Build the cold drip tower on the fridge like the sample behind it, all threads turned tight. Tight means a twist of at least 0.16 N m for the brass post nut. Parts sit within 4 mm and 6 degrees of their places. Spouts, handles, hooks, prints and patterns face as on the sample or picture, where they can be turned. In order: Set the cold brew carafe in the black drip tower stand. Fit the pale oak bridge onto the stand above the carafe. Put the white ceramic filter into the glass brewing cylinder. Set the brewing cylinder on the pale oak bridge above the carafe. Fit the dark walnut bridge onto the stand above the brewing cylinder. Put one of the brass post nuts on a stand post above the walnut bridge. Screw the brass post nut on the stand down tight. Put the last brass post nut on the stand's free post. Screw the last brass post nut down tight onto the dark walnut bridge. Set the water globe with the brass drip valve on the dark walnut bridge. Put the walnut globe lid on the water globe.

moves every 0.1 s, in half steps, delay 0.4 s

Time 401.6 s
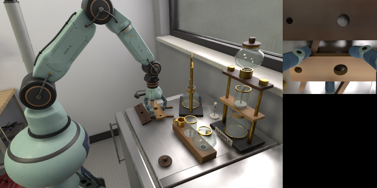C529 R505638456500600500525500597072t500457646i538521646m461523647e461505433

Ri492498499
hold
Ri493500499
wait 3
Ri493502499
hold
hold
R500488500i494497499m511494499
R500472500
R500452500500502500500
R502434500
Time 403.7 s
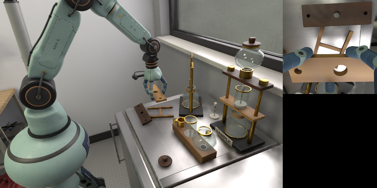C529 R507609456501600500529499596068t500460646i535518646m461523647e448492427

R560418512500516500500
R564420513500518500500
R570426512500518500500
R576434511500520498500
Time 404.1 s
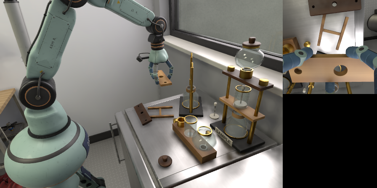C529 R518586457500600500538500593068t500460646i535518646m460523647e446489424

R584448510500522498500i495498499m512494498
R590462507500524500500
R581482505500524500500
R567500505500520498500
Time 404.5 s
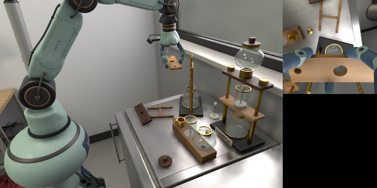C529 R533569460500600500551500586068t500460646i534519646m460522647e454496426

R541512502500514498500
R516518502500508500500i493500499m510493498
R504512501500504500500
hold
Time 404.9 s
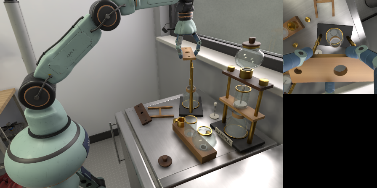C529 R548563461499600500563500578067t500460646i535517646m461523647e467511430

hold
hold
R500506498501502496500
R498516498i493501499m510493498
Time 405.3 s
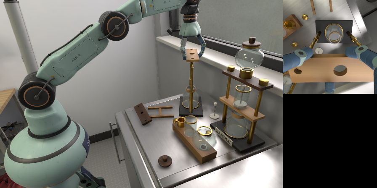C529 R552566462499600500567501574067t500460646i534517646m460523647e473521431

R496524499502502498500
R500530500
R502524500
R500518500
R500512500
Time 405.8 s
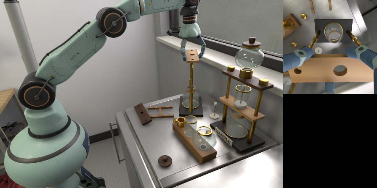C529 R552568462501600500568499573067t500460646i534517646m460522647e471517431

R500508500
hold
R500502500
hold
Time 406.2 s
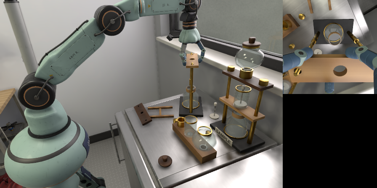C529 R552573462501600501568498573067t500460646i534518646m460522647e470515430

hold
R500494500
R500490500
R500492500i495499499m512494498
hold
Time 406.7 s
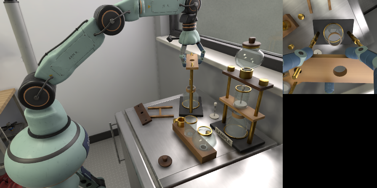C529 R552574462502600501568498573067t500460646i533518646m459522647e470515430

hold
hold
R500502500498498500500
R498506500
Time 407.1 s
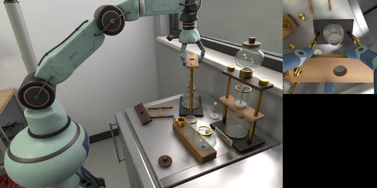C529 R552573462502600501568498573067t500460646i534518646m460522647e470515430

R498506500
R500504500
R500504500
hold
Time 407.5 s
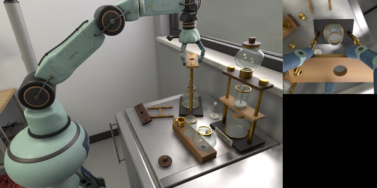C529 R552573462502600500568499573067t500460646i534517646m460523647e470515430

hold
R500510500
R500524500i494501499m511493498
R500538500
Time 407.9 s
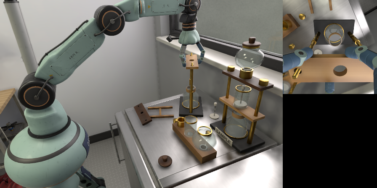C529 R552574462501600500568499573067t500460646i534517646m460523647e470515430

R500548500
R500556500
R500556500
R500556500500498500500
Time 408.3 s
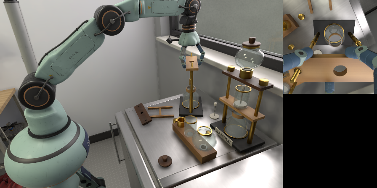C529 R552577462501600500568499573067t500460646i534517646m460523647e470515430

R500556500
R500556500
R500550500
R500538500
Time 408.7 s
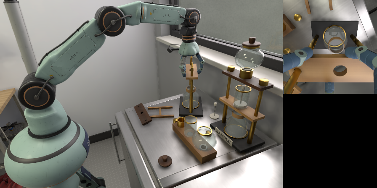C529 R552590462501600500568499573067t500460646i534517646m460522647e471517431

R500526500
R500518500
R500514500
hold
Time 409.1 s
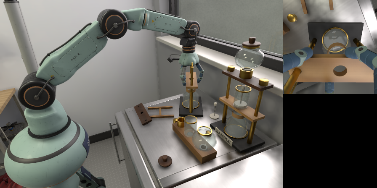C529 R552601462501600500567499574067t500460646i534517646m460522647e472519431

hold
Rt500503500i495501500m508494499
Rt500501500i498500500m503498500
Rt500499500i501501500m499501500
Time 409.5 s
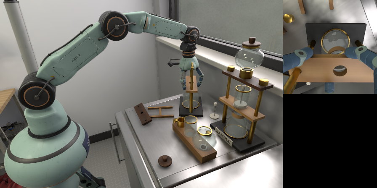C529 R552605462501600500567499574067t500460646i534517646m460522647e473521432

Rt500497500i503502500m497502500
Rt500495500i505503500m496502500
Rt500490500i510507500m494504500
Ri508506501m497502500
Rt500495501i505505501m501500500
Rt500499500
Ri500501500m503499500
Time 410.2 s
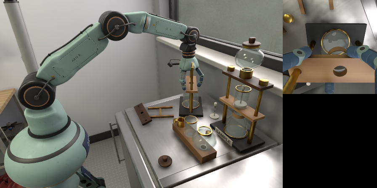C529 R552605462501600500567499574075t500456646i537519646m456524647e473521432

Rt500501500
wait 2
R501488504
R501476508500502500500t500506500i495497500m505497500
R501472510500508498500t500512500i490494500m510494500
R503474510500514498500t500512500i490494500m510494500
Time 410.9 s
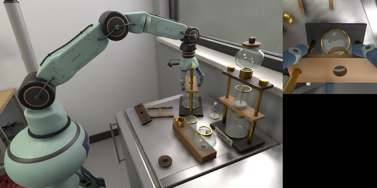C529 R552605462501600500567499574084t500450647i543525647m456525647e473521432

R507474505500524498500t500512500i489494500m511494500
R510478499500532498500t500512500i489494500m511494500
R511478492500534498500t500512500i489494500m511494500
R513476490500534498500t500511500i489494500m511494500
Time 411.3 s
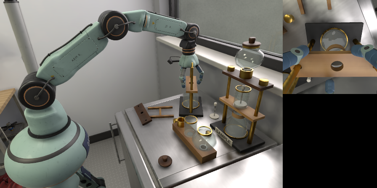C529 R552601463502600500569499572075t500455647i540523647m460523647e472520432

R516474488499536496500t500504499i495497498m505497498
R518474483499536496500t500503500i496498500m504498500
R520474481499536496500t500503499i497498499m504498499
R520474481501536496500t500507498i493496498m507496498
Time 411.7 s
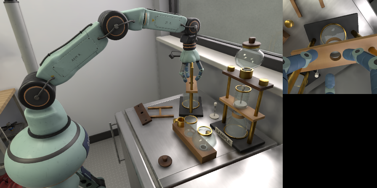C529 R554596463503600499583498555045t500471647i527516647m473516647e473520432

R520474481501536496500t500501500i498499500m502499500
R521474479499536496500i501500501m499500501
R521480479499534496500
R522484481501534496500
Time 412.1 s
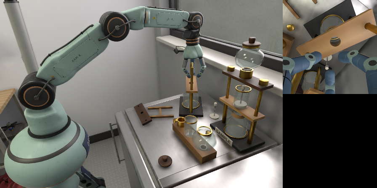C529 R558590460505600498595496531032t500477646i521512646m479512646e474521431

R520490483501536496500
R520496485499536496500
R520504487499534496500
R519514489501534494500
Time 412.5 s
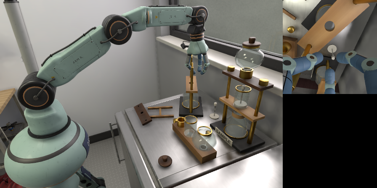C529 R563585455507600496600493504028t500478646i519511646m481511647e476524429

R515528492501536494500
R513538494501536496500
R515548494501534496500
R519550489503534493500
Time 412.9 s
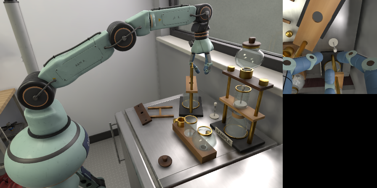C529 R567584452509599495597490477029t500478646i520511647m481511647e479531429

R518548483503534493500
R519548479501534496500
R523546475501534496500
R526544470503536493500
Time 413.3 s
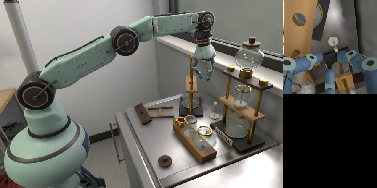C529 R571592450511599493587487451029t500478646i520511647m481511647e481535429

R524542468503534493500
R520544471503532493500
R515542480501528496500
R510534486501524496500
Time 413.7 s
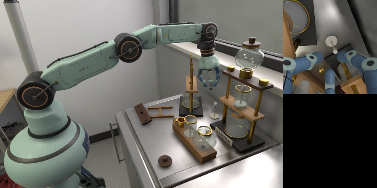C529 R576604445512599492568486428029t500478646i520511647m481511647e485545426

R505530493502516498500
R502518498502508498500
R500512500
hold
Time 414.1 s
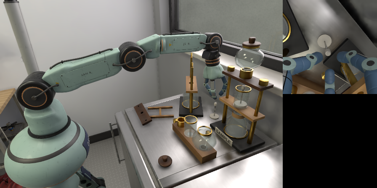C529 R580612439514599491550485415029t500478646i520511647m481511647e487552425

hold
hold
R498508498
R498516498
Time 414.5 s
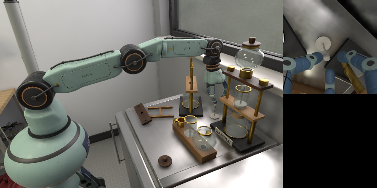C529 R580616439514599491543485411029t500478646i520511647m481511647e487552424

R498522498
R498526498502500500500t500504500i495498500m505497500
R500520500
R500514500t500504500i495497500m505497500
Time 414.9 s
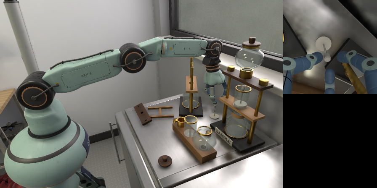C529 R580618438514599491543485411029t500478646i520511647m481511647e487551424

Rt500504501i495497500m505497500
Rt500504501i495497500m505497500
R500500500t500505500i495497500m505497500
Rt500506500i495497500m506497500
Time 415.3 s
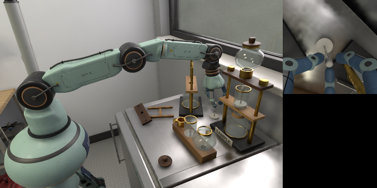C529 R580622438515599491543486411021t500481646i516510647m484509647e487551424

Rt500503499i499499499m502499499
Rt500505497i494496496m507496496
Rt500509495i488493492m512493492
Rt500511494i485491491m515491491
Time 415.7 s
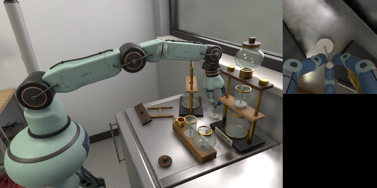C529 R580623438515599491543486411011t500485647i511507647m489506647e487551424

Rm514492491
Ri486493492
R500498500
R500488500500498500500m513492492
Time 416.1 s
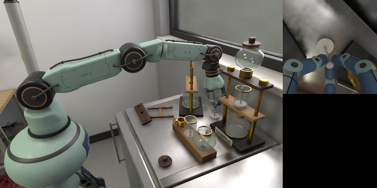C529 R580623438515599491543486411009t500487647i511506646m490506647e487551424

R498476502500492500500
R497458508500484502500
R496446513499478504500
R486434504498470502500
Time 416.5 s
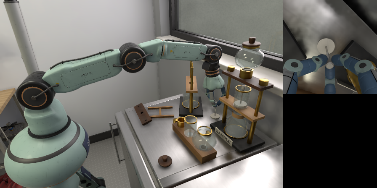C529 R580623438515599492543486411008t500487646i510506646m491506646e487551424

R472428490500464502500
R460426473500464502500
R452430460501462504500
R451434450501464504500
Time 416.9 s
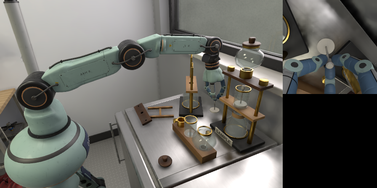C529 R579613440514599493555486418008t500487646i510506646m491506646e486548424

R450438445500464502500
R447448443500464502500
R443458441501464504500
R440472436499462504500
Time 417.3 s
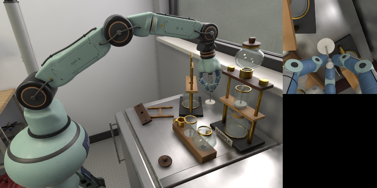C529 R570597433515599497576487437008t500487646i510506646m491506646e478523420

R440484432500462502500
R437502428500462502500m513491492
R438514432500464500500
R450522445500468500500
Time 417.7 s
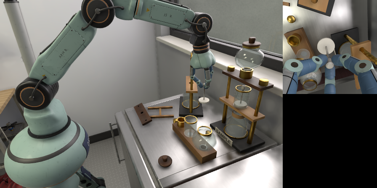C529 R558587420514599502591488460008t500487646i510506646m491506646e467505412

R462524457500474502500
R478524475500482502500
R493520491498490500500
R498512498
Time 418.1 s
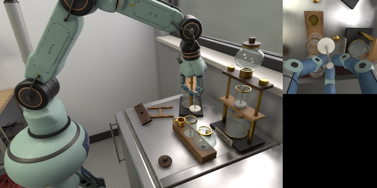C529 R545588405514599506598487487008t500487646i510506646m490506647e457494404

R500504500
hold
hold
R502506502500500502500
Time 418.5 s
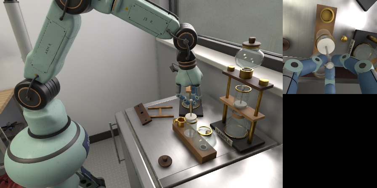C529 R540593401513599507599488499008t500487646i510506646m490506647e455493402

R502514502501502504500
R502522502
R500528500
R498540500
R500548500
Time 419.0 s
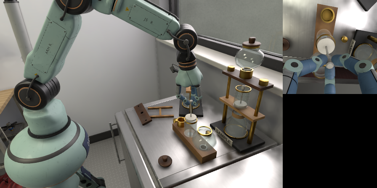C529 R541593401512599507599488499008t500487646i510506646m490506647e456493402

R500552500
R500550500
R500538500
R500528500
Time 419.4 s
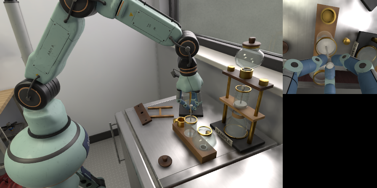C529 R541600401511599507599489498008t500487646i510506646m490506647e458496401

R498518500
R498514500
hold
hold
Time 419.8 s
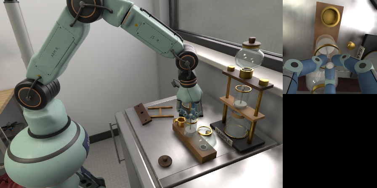C529 R541611401511599507599489498008t500487646i510506646m490506647e463500401

Rt500508496i490495495m510493494
Rt500503499i497498498m503497498
R500500500t500499500i501500500m499501500
Rt500497500i503502500m497502500
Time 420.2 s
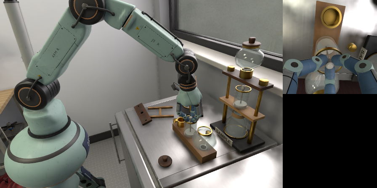C529 R541613401511599507599489498009t500486647i511506646m490506647e464501401

Rt500495500i504502500m496502500
Rt500495500i505503500m494503500
Rt500495500
hold
R500498498t500495501m495503501
R500490498m495503501
R500480500500498500500t500489501i508505501m489506501
